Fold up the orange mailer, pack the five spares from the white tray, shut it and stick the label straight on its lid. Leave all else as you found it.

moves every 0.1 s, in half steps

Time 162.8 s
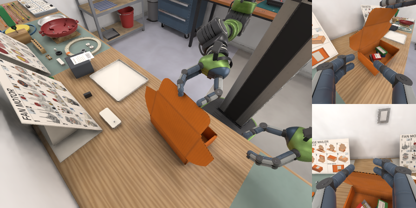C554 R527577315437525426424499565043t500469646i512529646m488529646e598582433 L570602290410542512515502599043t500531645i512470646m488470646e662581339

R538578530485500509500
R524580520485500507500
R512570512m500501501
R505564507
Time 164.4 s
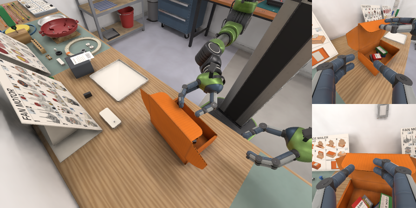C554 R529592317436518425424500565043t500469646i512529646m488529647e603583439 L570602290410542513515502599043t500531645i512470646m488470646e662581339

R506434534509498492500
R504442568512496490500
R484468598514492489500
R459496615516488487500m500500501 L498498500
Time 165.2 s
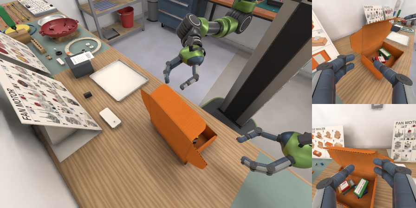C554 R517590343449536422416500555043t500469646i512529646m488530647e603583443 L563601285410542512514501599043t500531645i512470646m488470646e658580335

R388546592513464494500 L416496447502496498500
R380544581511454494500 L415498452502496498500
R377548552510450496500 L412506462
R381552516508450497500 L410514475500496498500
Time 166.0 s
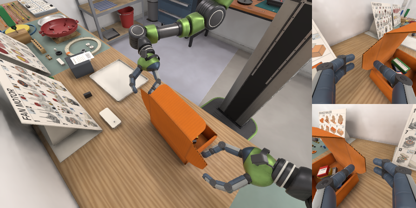C554 R489606345481543412402501521043t500469646i512529646m488530647e563571429 L537606276411544510511500599043t500531645i512470646m488470646e641570319

hold
hold
hold
R500500500
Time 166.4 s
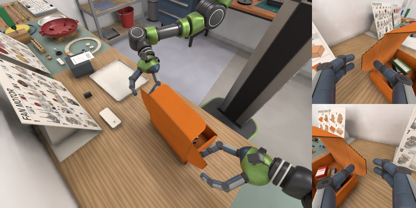C554 R489607343481544412402500521043t500469646i512529646m488530647e562570428 L537607277411544510511500599043t500531645i512470646m488470646e640569319

hold
hold
L502498500
hold
R502496502
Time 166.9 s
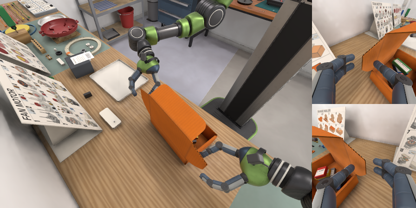C554 R488607343481544412402500521043t500469646i512529646m488530647e562569428 L536607276411544510511500599043t500531645i512470646m488470646e640569319

R502496502
R502496502
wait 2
R510498496t500505500i500497501m500496500 L497498509t500496500i500504500m500504500
R516498489i500496501m500495500 L494498515m500505500
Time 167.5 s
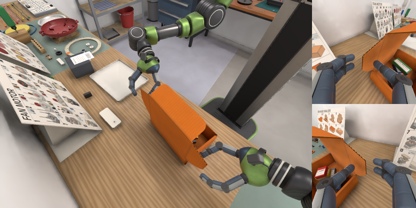C554 R489607343481544412402500521042t500470646i512529646m488529647e562570428 L536607276411544510511500599042t500530645i512471646m488471646e640569319

R516498489t500505500i500495500m500495500 L495498517t500496500i500504500
R513498492t500506500i500494500m500495500 L498498514t500496500i500504500m500505500
R508498499t500505500i500494500m500495500 Lt500496500i500504500m500505500
R508498501t500506500i500495500m500495500 L503498508t500496500i500504500
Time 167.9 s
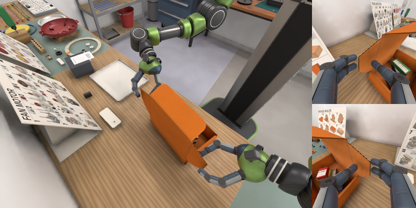C554 R490607342481544412402500521030t500476646i512524647m488524647e563570428 L536607278411544510511500599033t500525645i512475646m488476646e640570320

R509498505502500500500t500506500i500494500m500495500 L507498507t500496500i500504500m500505500
R513496506t500506500i500494500m500495500 L510498510500500498500t500496500i500504500m500505500
R517496507t500506500i500494500m500500499 L513496514t500496500i500504500
R522496508504500499500t500506500i500494500m500501500 L513496518499500496500t500496500i500504500m500499500
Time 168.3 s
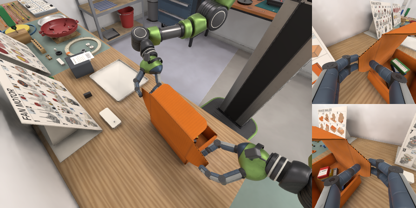C554 R492606342481545413402500521016t500484646i512516647m488519647e565571428 L537607280411544509511500599022t500520645i512481646m488481647e641571321

R528498507504502499500t500506500i500494500 L516496524499498496500t500496500i500504500
R532498507504504499500t500506500i500494500 L517498528499496494500t500496500i500504500
R537498504504510499500t500506500i500494500 L516498534499492494500t500496500i500504500
R540498499506516497500t500505500i500494500 L513498538501484494500t500496500i500504500
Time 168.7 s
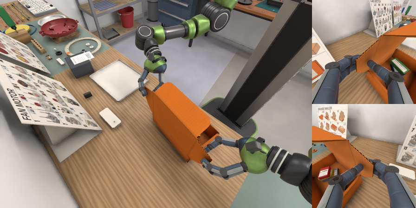C554 R496606343479547414403500523008t500491646i512510647m488521647e570574430 L539607283412547508509501600016t500515645i512485646m488479647e644574325

R546498494506530497500t500504498i500496498m500496499 L509498543501470494500t500496500i500504500
R549498490506546497500t500512493i500489494m500488496 L506500550501454494500t500496500i500504500
R550500483506564497500t500519488i500483491m500482493 L501498553501436494500t500496500i500499500
R549498477506576497500t500519488i500481490m500480492 L495498554501424496500t500497499i500503499m500504499
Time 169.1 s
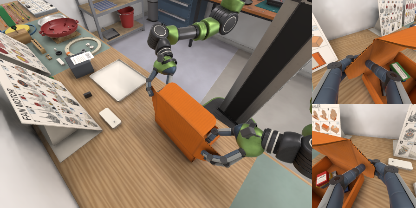C554 R501607342467550420407500538002t500495644i512509647m488520646e583579433 L539607288414550494494500600011t500511645i512487647m488479647e652579337

R544498474506582497500t500516491 L490496550501418496500t500490495i500510496m500512496
R540498473504582497500i500480490m500485494 L486498547502418498500t500483490i500516493m500518494
R529496477500562498500t500514493m500486495 L488496535502438500500t500483490i500517493m500518494
Rm500488496 Li500517493
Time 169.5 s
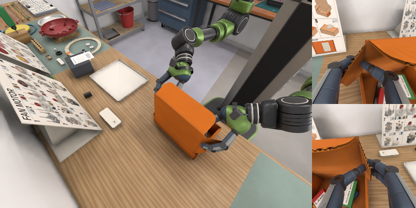C554 R507607339437554444434499575000t500497642i512510646m488513644e597582438 L538607295427553458451501587000t500500640i512489646m488482646e661582349

Ri500478489m500491497 L494496513t500491496i500517493m500517494
hold
Lt500491495
Li500517492
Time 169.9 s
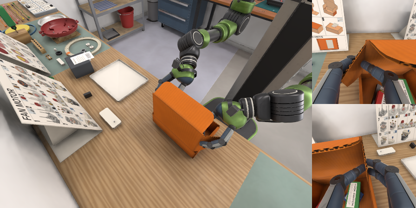C554 R508606338433553448439500580000t500497643i512510647m488513644e599583438 L538607296430553453445500583000t500501640i512490646m488483646e662582350

hold
Ri500476488 Lt500493496i500513494m500512495
Lt500498499i500504499m500504499
Lt500501500i500499500m500499500
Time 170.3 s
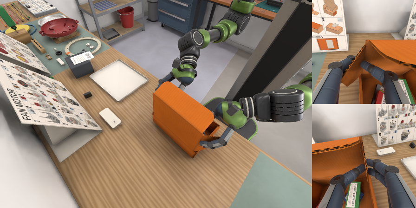C554 R508606338433553448440501580000t500497643i512510647m488512644e599583438 L538607296429553453444500583000t500501640i512489647m488482646e662582351

Lt500502500i500498500m500498500
Lt500504500i500498499m500498499
Lt500505501i500497500m500498500
Lt500521504i500487500m500489500
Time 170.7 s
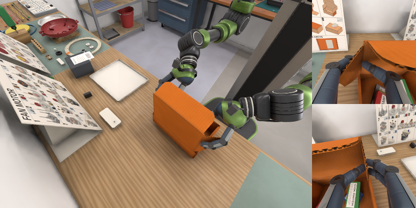C554 R508606338433553448439501580000t500497643i512510647m488513644e599583438 L538607296429553453445500583006t500504640i512485647m488477646e662582351

Lt500527505i500482499m500484500
Lt500533504i500482499m500483500
Lt500527501i500488499m500487499
L502498500498502500500t500519500i500498500
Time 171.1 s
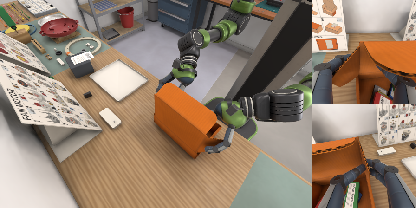C554 R508607338433553448439500579000t500497643i512509647m488513645e599583438 L537607296429553453445500583061t500540645i512466646m488458646e662582350

L512498500498510500500t500494500i500505500m500505500
L524498498498522502500t500476497i500513498m500516499
Rt500514493i500477487 L534498496498532502500t500466493i500518496m500523497
L538498496499536504500t500473492i500516496m500520497
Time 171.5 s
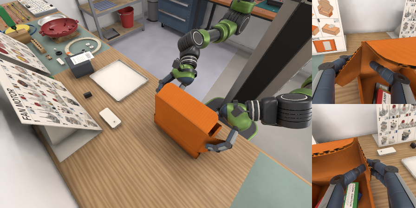C554 R508607338433553448439500579000t500497643i512509646m488514645e599583438 L540607296424552461454500589023t500516641i512480644m488474644e663583350

L540498495499538504500t500509503i500494502m500501501
R502498502 L540498495499538504500m500494503
R502498502 L540498495499540504500m500492503
L538496496499538504500m500496501
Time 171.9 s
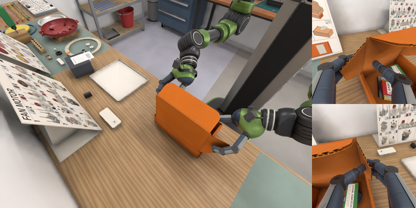C554 R508607338433553448439500579000t500497643i512508646m488514645e599583438 L546607296416550477473500596041t500529645i512472646m488470647e663582349

L528498495498528502500m500499500
hold
L508498499
hold
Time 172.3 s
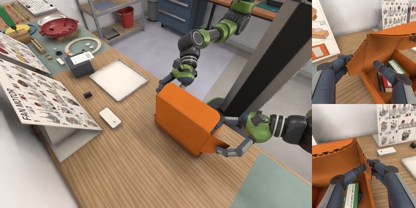C554 R508607338433553448439500579000t500497643i512508646m488514645e599583438 L549607295414549485482500598043t500530646i512471646m488470647e662582346

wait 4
Rt500513493i500477486 L502498502
hold
hold
L503498504
Lt500495500i500504500m500505500
L502498502
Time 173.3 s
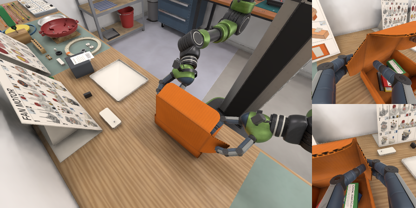C554 R508607338433553448439500579000t500497643i512508646m488514645e599583438 L549607295414549484482500598039t500528646i512473646m488471647e662582347

Lt500495500i500504500m500502500
Lt500495500i500504501m500499500
Rt500512494i500476486 Lt500495500i500504500
Lt500495500i500505500
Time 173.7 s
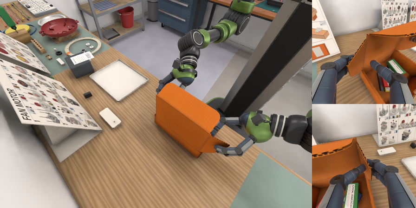C554 R508607338433553448439500579000t500497643i512508646m488514645e599583438 L549607295414549485482500598031t500522645i512477647m488471647e662582347

Lt500495500i500505500
Lt500495500i500505500
Lt500495500i500499500
Lt500495500i500499500
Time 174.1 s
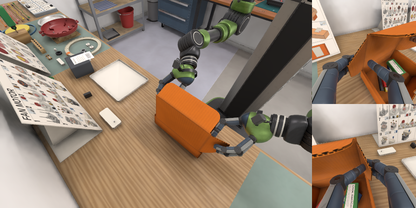C554 R508607338433553448439500579000t500497643i512508646m488514645e599583438 L549607295414549485482500598024t500516646i512479647m488471647e662582347

Lt500495500
Lt500495500
Lt500495500
Lt500495500
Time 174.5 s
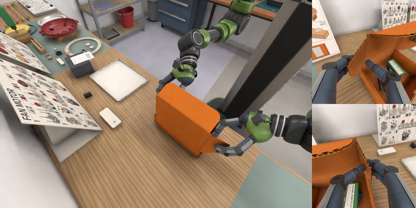C554 R508607338433553448439500579000t500497643i512508646m488514645e599583438 L549607295414549485482500598019t500511646i512478647m488471647e662582347

Lt500495500
Lt500498499i500503499m500503499
Lt500492496i500510497m500510498
Rt500511495i500475485 Lt500485491i500516495m500516496
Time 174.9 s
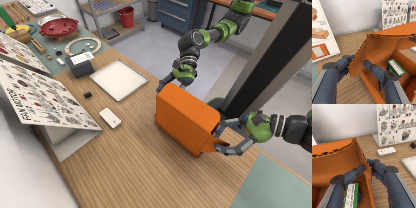C554 R508607338433553448439500579000t500497643i512508646m488514645e599583438 L549607295414549484482500598007t500504643i512482646m488476646e662582347

Lt500481488i500519493m500519494
Lt500486492
Lt500490495i500512496m500510497
hold
Lt500490495
Lt500489494i500513495m500511497
L501498504t500488493i500514494m500512496
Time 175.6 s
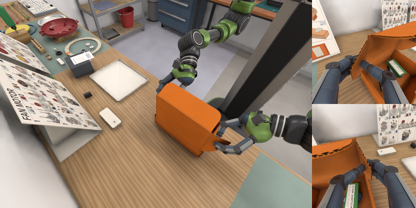C554 R508607338433553448439500579000t500496643i512508646m488514645e599583438 L549607295414549485482500598000t500499641i512486645m488481645e662582347

L499498508500498500500
L496498513500490500500t500487493i500515494m500513496
L494498521500480498500
L489498528501464496500
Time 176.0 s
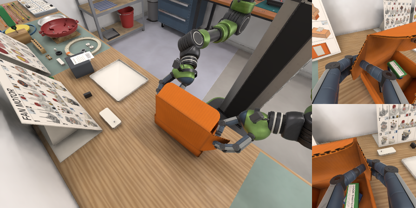C554 R508607338433553448439500579000t500496643i512508646m488514645e599583438 L548607296416550480477500597000t500498641i512486645m488482645e663582348

L486498537501450496500
L480498540503436495500
Ri500474484m500492497 L479500542503426495500i500517493m500513495
L480498536502432498500
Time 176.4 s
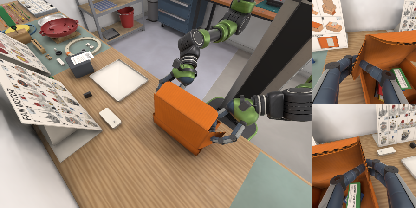C554 R508606338433553448439500579000t500496644i512509646m488512645e599583438 L546607301429553454446501584000t500497641i512485646m488482645e669583354

L484498527
L491498518501476504500
hold
L499498506
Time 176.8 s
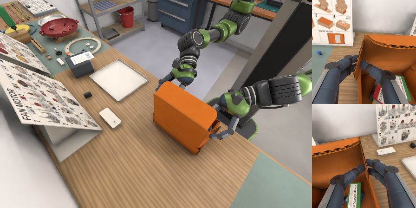C554 R508606338433553448439501580000t500496644i512509646m488512644e599583438 L544606303436553444434500575000t500498641i512485646m488482645e671583356

hold
hold
R507500503500492502500i500473483m500494498 L495500509500492500500
R509500507498484502500 L492500514498486500500
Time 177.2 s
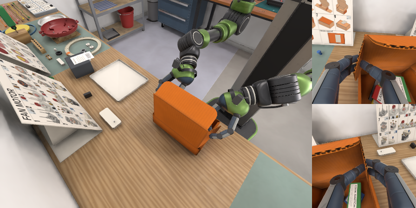C554 R508606338433553447438500579000t500496644i512509646m488512644e599583438 L544606303437552443433500574000t500498641i512485646m488482645e671583356

R512500512499480504500 L489500518498480500500
R515500514498482502500 L485500517498482502500
R515500514498492502500 L482500511498494502500i500519492
R514500512498502502500m500496499 L481500505498506502500
